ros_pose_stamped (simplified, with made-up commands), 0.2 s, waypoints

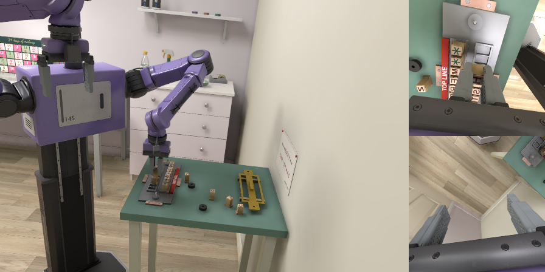R 391 -164 452, 0 0 -100, 0 100 0, 94. L 336 167 86, 0 1 -100, -76 -65 -1, 18. Base. Camera 1153 -476 666, -63 68 -38, 71 70 10
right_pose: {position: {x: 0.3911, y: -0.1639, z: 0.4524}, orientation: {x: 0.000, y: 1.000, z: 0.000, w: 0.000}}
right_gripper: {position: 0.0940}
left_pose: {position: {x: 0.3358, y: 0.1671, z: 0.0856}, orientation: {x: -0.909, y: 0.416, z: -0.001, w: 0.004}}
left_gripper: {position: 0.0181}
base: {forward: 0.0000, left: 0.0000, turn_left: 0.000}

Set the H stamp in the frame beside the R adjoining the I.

right_pose: {position: {x: 0.3915, y: -0.1634, z: 0.4523}, orientation: {x: 0.000, y: 1.000, z: 0.000, w: 0.000}}
left_pose: {position: {x: 0.3280, y: 0.1607, z: 0.0834}, orientation: {x: -0.913, y: 0.408, z: -0.001, w: -0.002}}
left_gripper: {position: 0.0001}
